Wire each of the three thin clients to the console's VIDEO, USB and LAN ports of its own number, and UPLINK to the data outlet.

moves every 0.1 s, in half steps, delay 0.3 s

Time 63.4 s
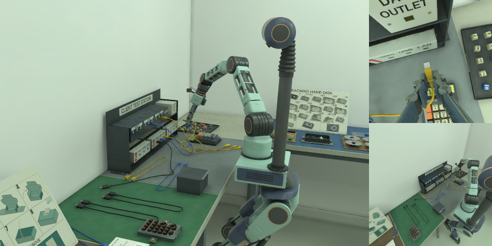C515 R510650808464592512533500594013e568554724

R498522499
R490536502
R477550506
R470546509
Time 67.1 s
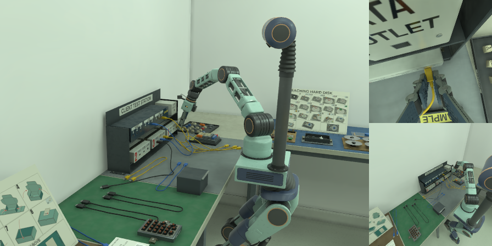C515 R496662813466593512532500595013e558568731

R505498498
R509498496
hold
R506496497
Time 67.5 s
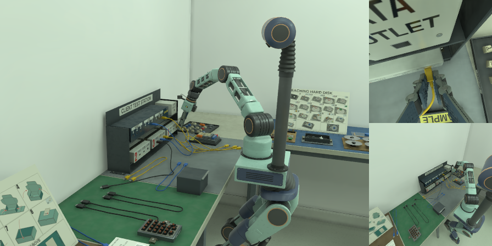C515 R496662813465593513533499595013e558567731

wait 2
R501498498500500500500
hold
R503498499
hold
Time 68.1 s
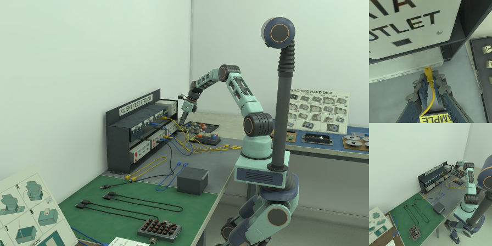C515 R496662813464592513533499594013e559566731

R500500500
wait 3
R500500500500500500510
R500500500500500500509
hold
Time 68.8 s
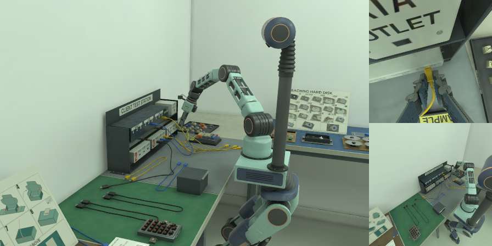C515 R496662813464592514533499594013e559566731

hold
R503496499
R512486495
R525472486
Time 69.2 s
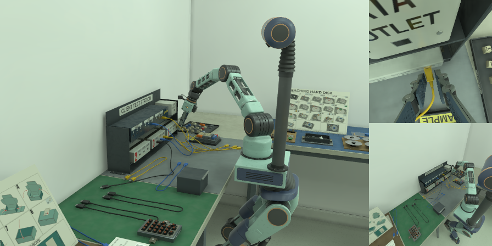C515 R496662813464592514533499594022e559566731

R538462470498506499500
R545456451498514499503
R549458426500524500500
R550462404500532500500
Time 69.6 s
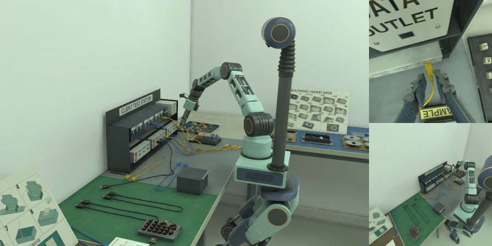C515 R501657810465592514534499594022e562559727

R543470391498538499500
R536478386496542498500
R528486381496546498500
R521492380499548497500
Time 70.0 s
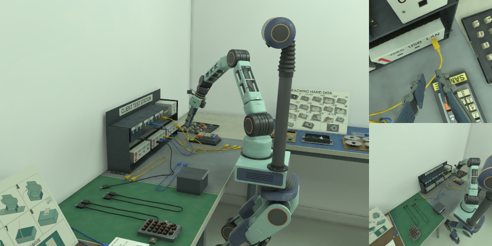C515 R510649794467592521551499586025e567544713

R513496383499548497500
R507500386498548499500
R500504392498548499500
R494508398498546499500
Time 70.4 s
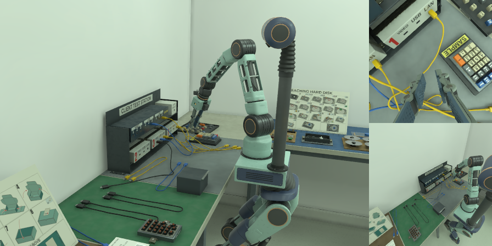C515 R516646769476592531578499563025e568531689

R487512399498546499500
R483516399498546499500
R476520395498546499500
R468526391498548499500
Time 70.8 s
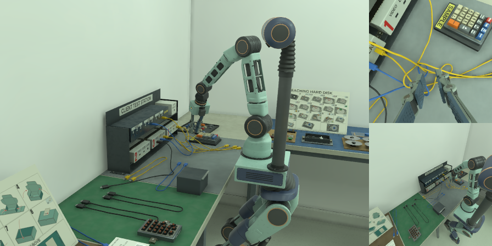C515 R515647745487592536594500533025e571526672

R461532392498548499500
R452536396500546500500
R446538404499540502500
R447542416499532502500
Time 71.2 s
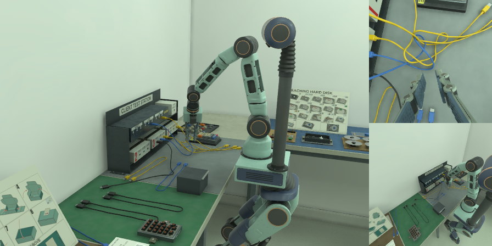C515 R509652722501592538600500499025e567526666

R454538436497524501500
R466530457497516501500
R480518478499508502500
R493508492
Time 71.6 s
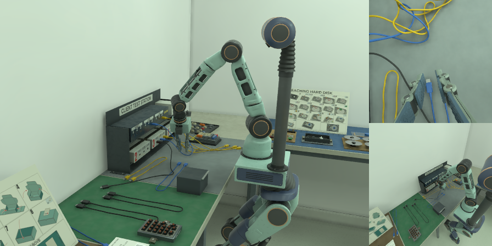C515 R498661703511592537596500472025e551531661

hold
hold
hold
R498510499
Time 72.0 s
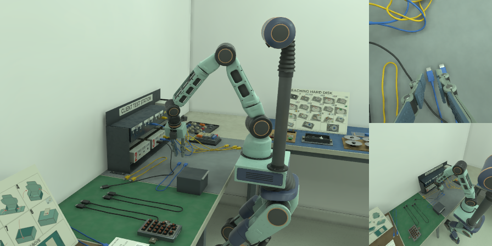C515 R495664698513592536594500467025e544534659

R496524498
R494536499
R492540498
R494536499
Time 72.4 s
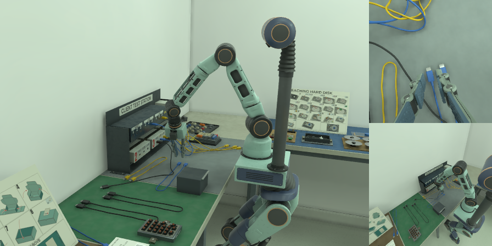C515 R495665698512593536594500467025e544535659

R498528499
R498520499
R501516498
R500510500
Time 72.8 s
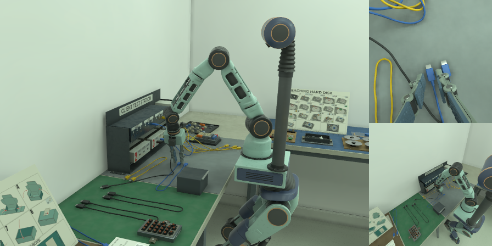C515 R493673698512593536594500467025e537538659

R500504500500500500475
hold
hold
R503502499
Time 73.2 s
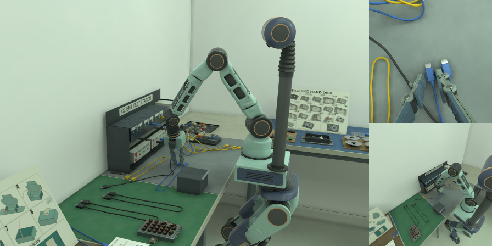C515 R493676698512593536594500467025e535540658

hold
hold
hold
hold
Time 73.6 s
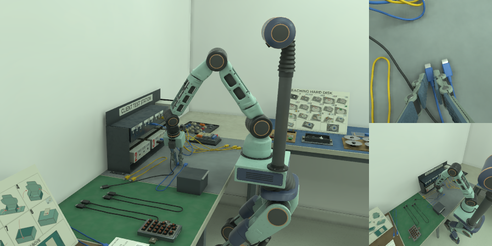C515 R493676698512593536594500467015e535540658

R504486500
R509466505
R518434518
R533412533
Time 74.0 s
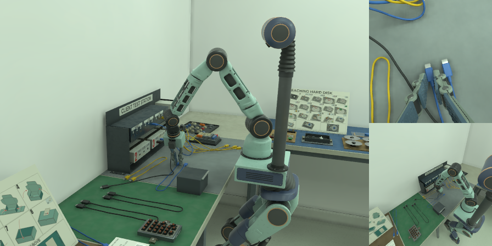C515 R493676698512592536595500467015e535540658

R548408554
R557416572
R557432586
R555446594501498498500
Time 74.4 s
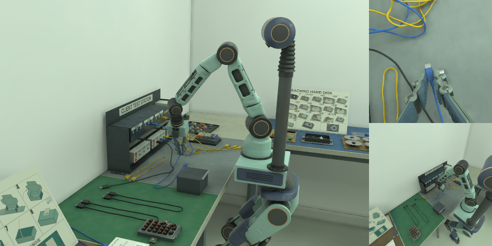C515 R498660703512593536595501467015e546533660

R546460598501488498500
R534472599501474498500
R527482609501456498500
R521490617500442500500
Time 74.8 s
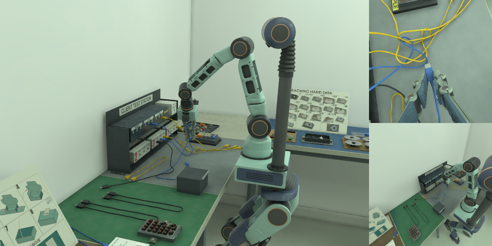C515 R510647722511593535595500469015e563527665

R511498614502438501500
R501504602502438501500
R493510596502438501500
R488514593502438501500
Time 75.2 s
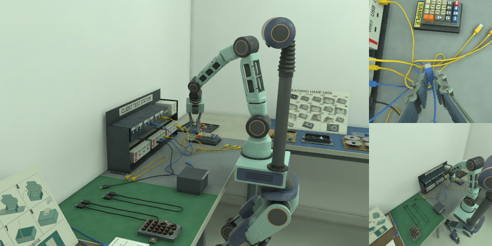C515 R516643746499593537600500503015e568526669

R483518595502436501500
R475522595502434501500e506532602
R466528600504432502500
R457534600501432503500
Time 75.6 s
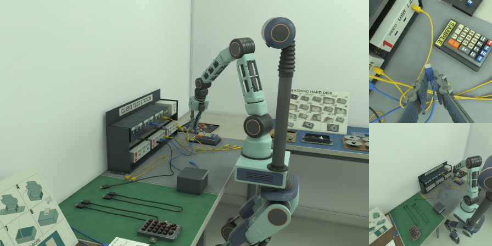C515 R515645767483593533589500546015e565529680

R446538596501436503500
R440542586501446503500
R442536564503460504500
R456526538504478502500
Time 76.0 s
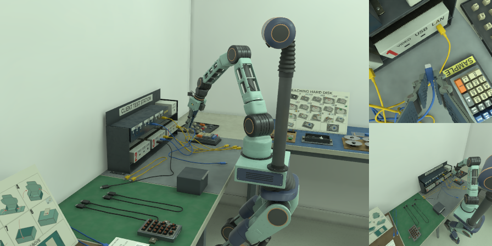C515 R508652788469593521556500583015e566539704

R472512515502490501500
R486506502
hold
hold
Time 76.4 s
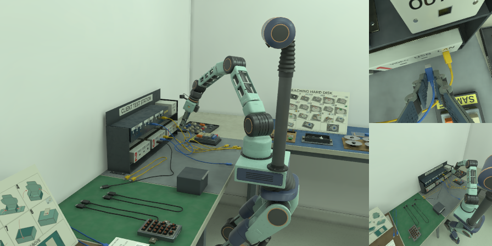C515 R498659801464592514534499594015e564554723

hold
hold
hold
hold
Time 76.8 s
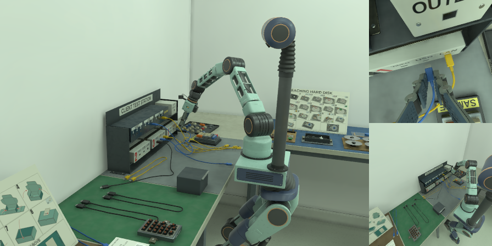C515 R497659801463592513534500594015e563555724

hold
R498500499
R496500500
R493500501
R492500503501500498500
R491500504
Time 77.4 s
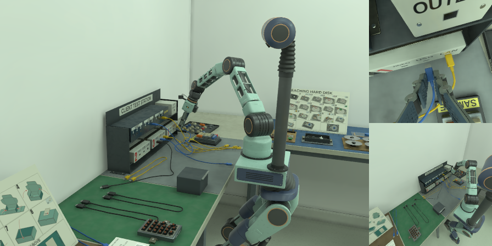C515 R497659801464592513534500594015e563555724

R489500503
R489500503
R487500503
R485500503
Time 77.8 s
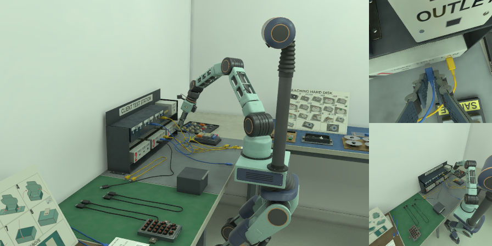C515 R495659801464592514534499594015e561556724

R482500504
R481500506
R478500509
R475500509
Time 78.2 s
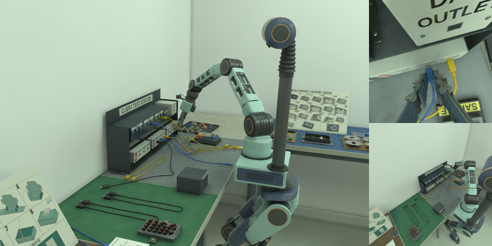C515 R494659801465593513534499594015e560557724

R470500509
R468500510
hold
hold
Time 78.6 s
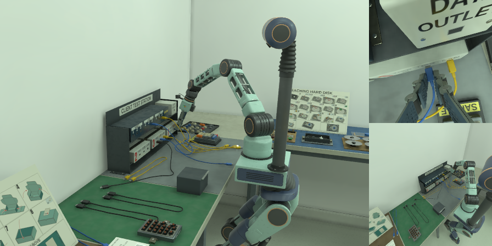C515 R493659802466593512533500594015e559558725

hold
hold
R492500503503500506500
R505498496
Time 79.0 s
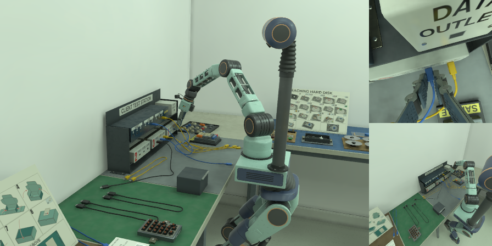C515 R492659802467593512534500594015e558559725

R507498495
hold
hold
R501498498500500500500
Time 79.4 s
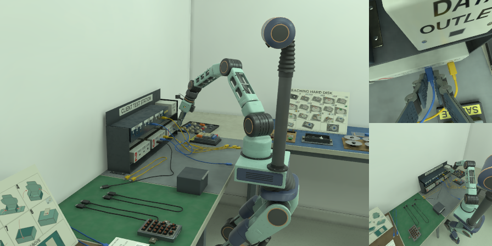C515 R492659802464592514534499594015e560557724

hold
hold
R503498499
R500500500
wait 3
R500500500500500500510
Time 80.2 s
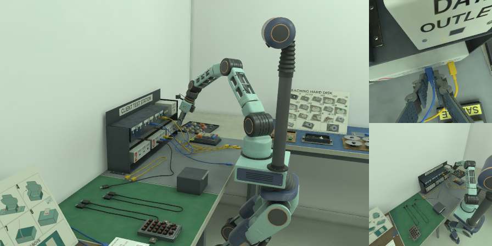C515 R492659802464592514534499594015e560557724

R500500500500500500506
hold
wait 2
R508490497
R520476492500498500500
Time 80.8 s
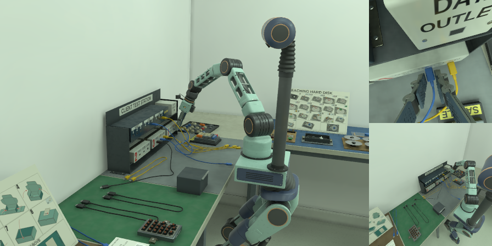C515 R492659802464592514534499594021e560557724

R534454477500492500500
R547434461498486499500
R544420442498476499500
R532416420498466499500
R513426401498458499500
